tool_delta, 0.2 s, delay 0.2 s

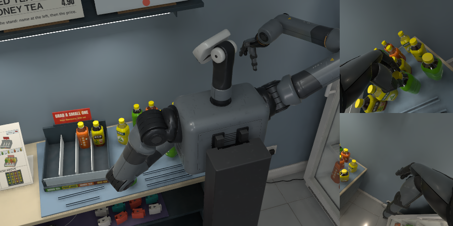R 315 979 1448, 0 100 0, -28 0 96, 96, tips 17 -13 122, 29 106 123, 6 107 125, -18 107 121. L -33 1303 1342, 0 100 0, 33 0 -94, 19, tips 17 -30 123, 25 -66 124, 6 -66 124, -13 -40 59. Camera 1476, -2 66 75, 100 3 0

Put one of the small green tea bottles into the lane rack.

R500499500t500500500 L473487401500501491485t502477492i499513496m500513495r500499499
